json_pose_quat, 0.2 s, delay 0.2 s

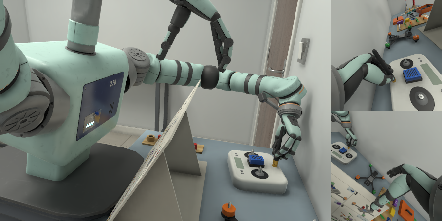R 358 -113 357, -8 0 -100, 100 0 -8, 81, tips 13 -10 103, 18 89 104, 3 90 105. L 572 184 77, -33 -18 -93, -47 88 0, 6, tips 14 -29 105, 21 -47 105, 6 -49 106. Base. Camera 428 -504 402, -25 91 -32, 96 28 4
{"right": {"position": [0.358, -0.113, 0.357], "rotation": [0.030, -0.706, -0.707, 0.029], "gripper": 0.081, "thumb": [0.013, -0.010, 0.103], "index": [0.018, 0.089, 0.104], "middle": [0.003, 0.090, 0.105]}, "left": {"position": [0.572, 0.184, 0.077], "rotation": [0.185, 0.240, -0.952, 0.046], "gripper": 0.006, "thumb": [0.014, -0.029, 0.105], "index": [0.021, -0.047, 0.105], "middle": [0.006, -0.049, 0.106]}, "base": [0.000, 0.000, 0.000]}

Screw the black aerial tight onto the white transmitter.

{"left": {"position": [0.572, 0.184, 0.076], "rotation": [0.185, 0.252, -0.949, 0.048], "gripper": 0.011, "thumb": [0.014, -0.027, 0.105], "index": [0.022, -0.051, 0.106], "middle": [0.006, -0.052, 0.106]}}
